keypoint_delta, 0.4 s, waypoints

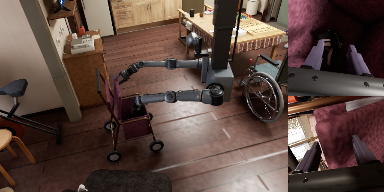R -377 1068 1714, -87 46 -19, 44 89 10, 67. L -236 1335 1573, -28 86 43, 84 0 55, 50. Base. Camera 1784, -6 59 80, 99 11 0

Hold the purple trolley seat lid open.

R497502498500498502492492500 L500440490500500500500500500 B500500500
